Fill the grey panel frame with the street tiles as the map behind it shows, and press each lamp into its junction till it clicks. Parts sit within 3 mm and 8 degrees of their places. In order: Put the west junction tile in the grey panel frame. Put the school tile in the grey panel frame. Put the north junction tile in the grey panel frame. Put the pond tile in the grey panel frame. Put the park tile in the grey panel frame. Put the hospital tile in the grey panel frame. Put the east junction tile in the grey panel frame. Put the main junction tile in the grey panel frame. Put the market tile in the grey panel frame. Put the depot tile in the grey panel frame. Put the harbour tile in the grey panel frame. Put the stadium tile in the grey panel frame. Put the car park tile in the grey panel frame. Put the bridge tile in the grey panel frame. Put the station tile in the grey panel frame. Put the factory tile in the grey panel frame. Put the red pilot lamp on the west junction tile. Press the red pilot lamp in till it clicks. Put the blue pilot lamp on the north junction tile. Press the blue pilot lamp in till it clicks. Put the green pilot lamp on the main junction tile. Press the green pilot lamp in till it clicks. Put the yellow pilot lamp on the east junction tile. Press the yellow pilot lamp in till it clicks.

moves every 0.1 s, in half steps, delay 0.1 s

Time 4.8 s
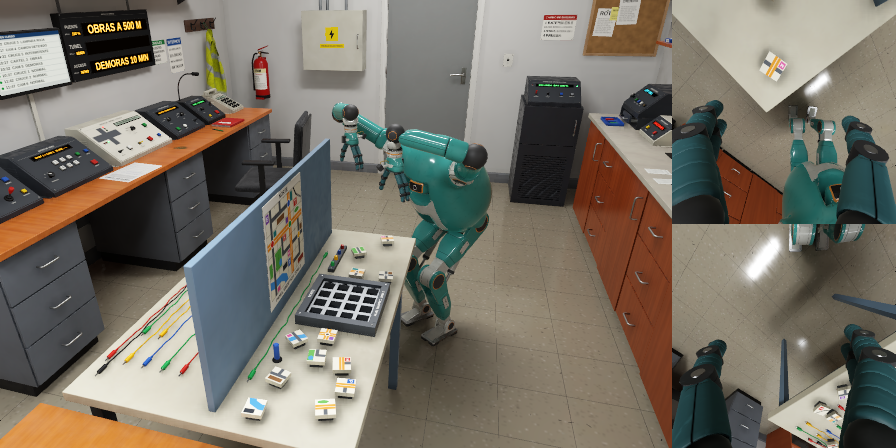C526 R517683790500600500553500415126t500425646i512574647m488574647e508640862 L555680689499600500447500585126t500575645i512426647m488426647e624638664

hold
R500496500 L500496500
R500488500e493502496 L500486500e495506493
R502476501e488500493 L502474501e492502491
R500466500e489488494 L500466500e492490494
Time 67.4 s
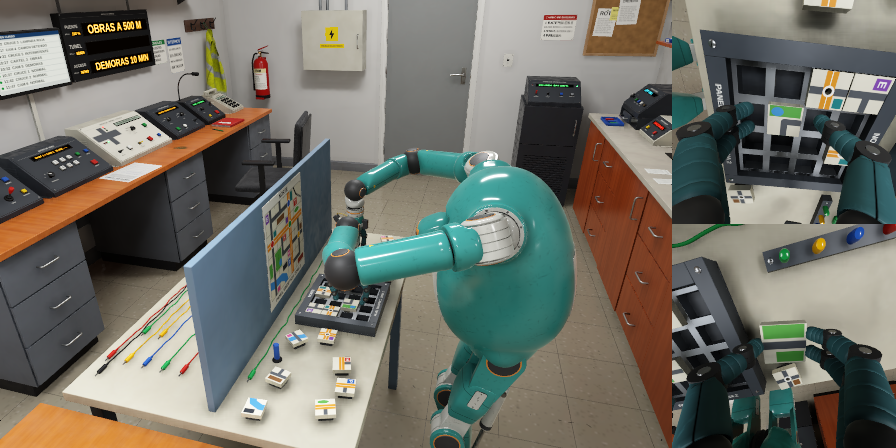C526 R515709616501600502551498586044t500470645i512530646m488530646e570642667 L507714557501600500403501522067t500543645i512459647m488458647e502646485

R481500368498578501500 L484500380500488500500
R482500370498578501500 L484502378500488500500
R482500370500578500500 L486502379499488498500e534472386
R482500370500578500500e436518400 L486502379499490498500e542466392
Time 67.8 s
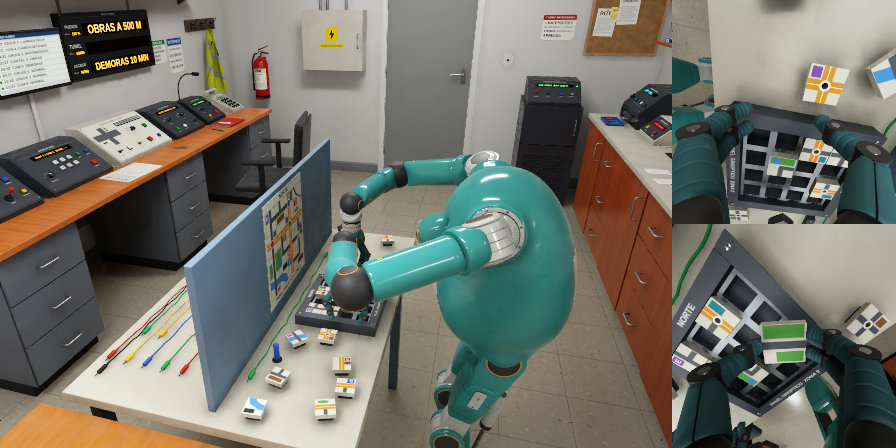C526 R511709588502600501589498545044t500470645i512530646m488530646e554649651 L503714531501600500401501513068t500543645i512458647m488458647e505643461

R482500370500578500500 L484502378500490500500
R482500372498576501500 L485502382500490500500
R485506390498566501500 L488502401498490501500
R488508416500552500500 L492502427498492501500
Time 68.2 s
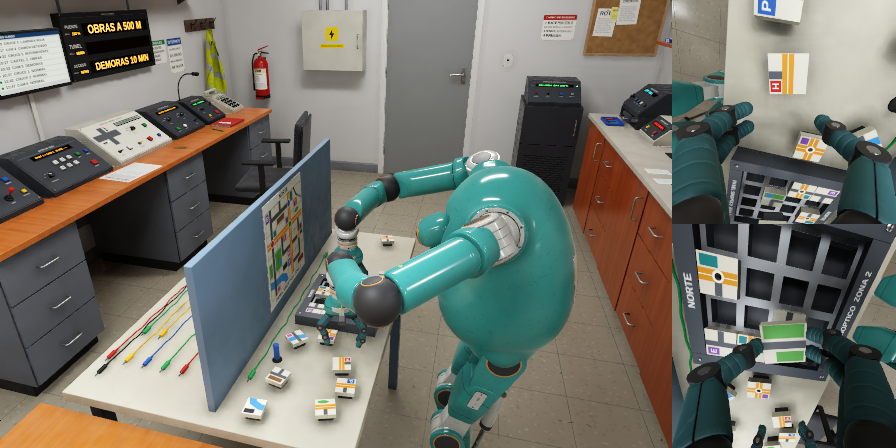C526 R507709560502600500600498491044t500470645i512530646m488530646e542653629 L500714506501600500400501506068t500543645i512458647m488458647e516636438

R493512452500532500500 L494506458
R495514483 L496510480
R499510498
L500502500
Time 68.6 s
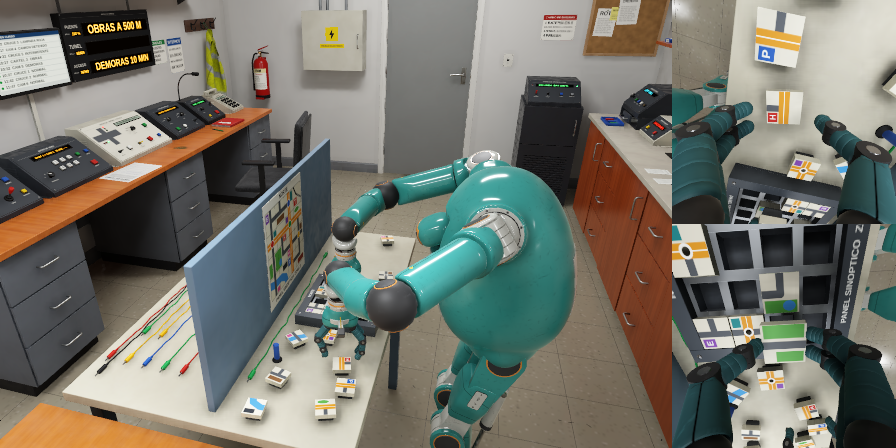C526 R505712551502600500596498472044t500470645i512530646m488530646e539655617 L499715498501600500400501503068t500543645i512458647m488458647e522633431

hold
hold
hold
R498516501 L500512500500498500500t500495500i500505500m500505500
R498532501 L498522501
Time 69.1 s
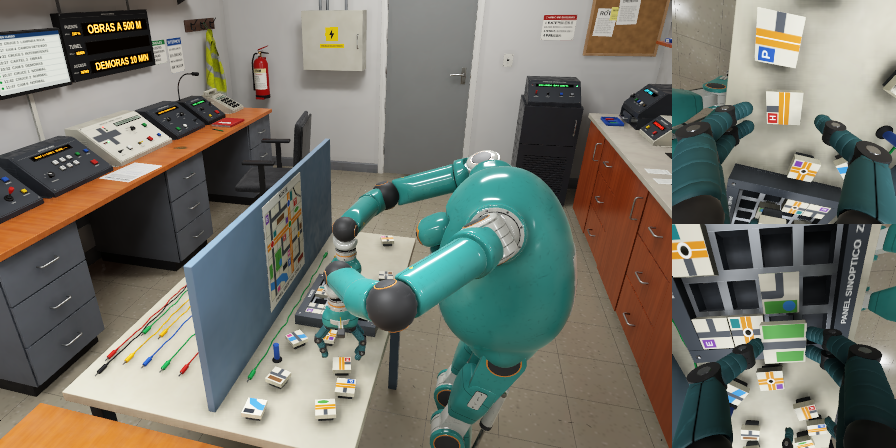C526 R505712551501600499596498472044t500470645i512530646m488530646e539655618 L499716498501600500400501503068t500543645i512458647m488458647e522633431

R498536501 L500530500t500495500
R498528501 L501530502500498500500t500495500i500505500m500505500
R500522500 L500524500t500495500i500505500m500505500
R500516500 L500516500t500495500i500505500m500505500
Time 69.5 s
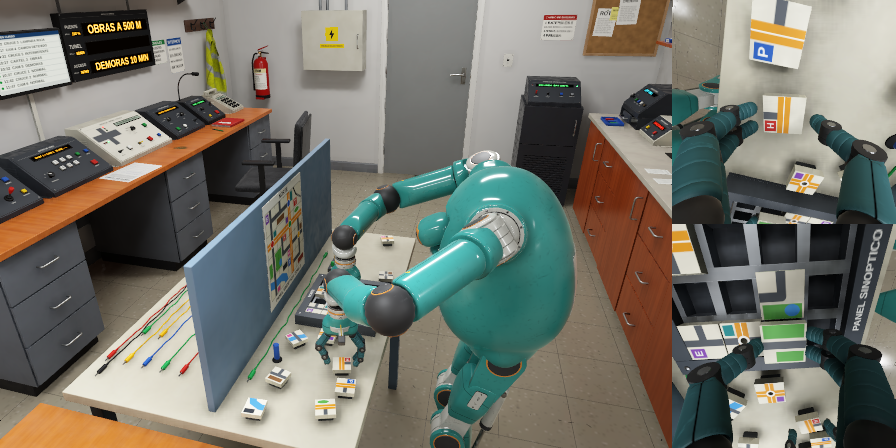C526 R505719551502600500596498472044t500470645i512530646m488530646e540658617 L499722498502600500400502502056t500537645i512464647m488464647e521637432

R500510500 L500508500t500495500i500505500m500505500
Lt500495500i500506500m500506500
Lt500495500i500506500m500506500
Lt500499500i500501500m500501500
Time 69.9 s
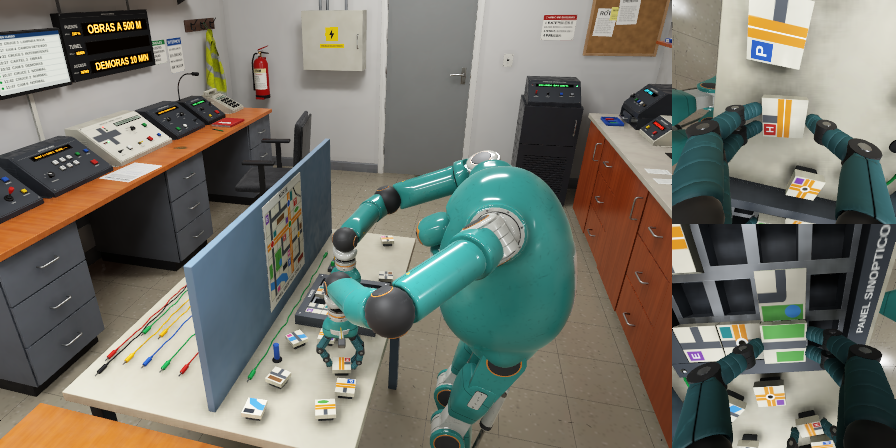C526 R505720551501600500596499472044t500470645i512530646m488530646e541659617 L499723498501600500400501501046t500532646i512469647m488469647e521638432

Lt500494499i500504499m500504499
Lt500489497i500508498m500508498
Lt500486496i500511497m500511497
hold
Rt500509498i500492498m500492498 Lt500486497i500511498m500511498
Rt500503500i500497500m500497500
R500506500t500499500i500501500m500501500 L500496500
Rt500498500i500502500m500502500 L498476501500502500500
R500502500t500496500i500503500m500503500 L497452505500504500500
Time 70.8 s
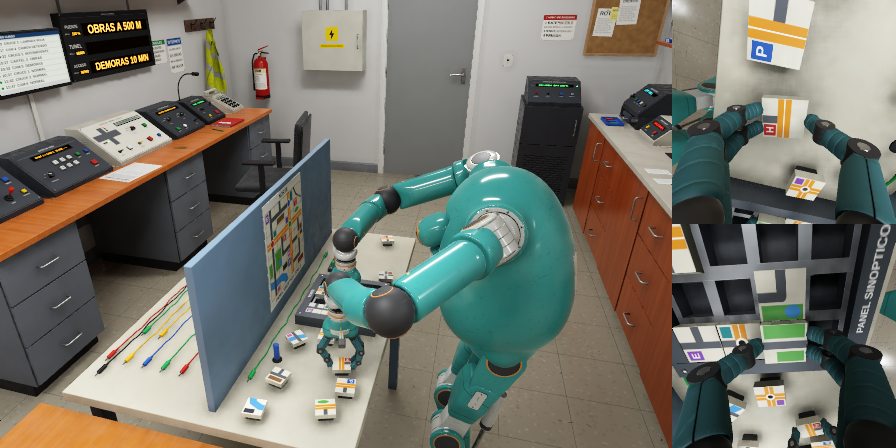C526 R505720551501600500596499472045t500470645i512532647m488532647e541659617 L499723498501600500400501501044t500531645i512470647m488470647e521638432

R500490500t500494501i500504500m500503500 L497436532500508500500e485470515
R503476503t500487501i500509500m500509500 L497436561500512500500
R512466520500494500500i500508500m500508500 L493458593500512500500
R526470538500490500500t500493500 L493488614499512498500
